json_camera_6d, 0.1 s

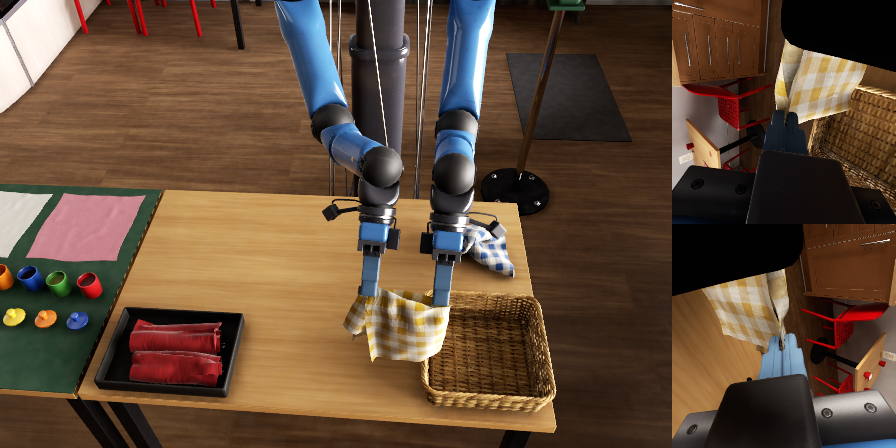R 61 118 1072, -9 99 9, -15 7 -99, 4. L 189 133 1054, -9 99 10, 15 -8 99, 2. Base. Camera 1156, -3 -70 -72
{"right": {"position": [0.061, 0.118, 1.072], "rotation": [0.985, 0.105, -0.139, -0.147, 0.073, -0.986], "gripper": 0.004}, "left": {"position": [0.189, 0.133, 1.054], "rotation": [-0.985, -0.101, 0.140, 0.149, -0.082, 0.985], "gripper": 0.002}, "base": [0.000, 0.000, 0.000]}

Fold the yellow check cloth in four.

{"right": {"position": [0.059, 0.117, 1.072], "rotation": [0.985, 0.103, -0.141, -0.148, 0.072, -0.986], "gripper": 0.006}, "left": {"position": [0.187, 0.132, 1.054], "rotation": [-0.985, -0.099, 0.141, 0.150, -0.081, 0.985], "gripper": 0.006}, "base": [0.000, 0.045, 0.030]}
